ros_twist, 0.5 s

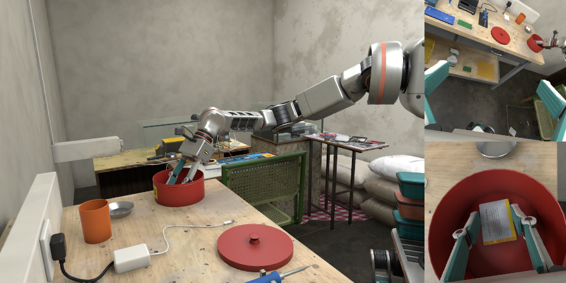R 446 -866 26, 59 -30 -75, -45 -89 0, 55. L 404 13 335, 37 -78 -50, -76 -57 32, 144. Camera 1215 -407 382, -90 -37 -22, -37 93 -5

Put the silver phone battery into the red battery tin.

right_twist: {linear: {x: 0.000, y: 0.000, z: 0.008}, angular: {x: 0.00, y: 0.00, z: 0.00}}
right_gripper: {position: 0.066}
left_twist: {linear: {x: 0.000, y: 0.000, z: 0.000}, angular: {x: 0.00, y: 0.00, z: 0.00}}
left_gripper: {position: 0.144}
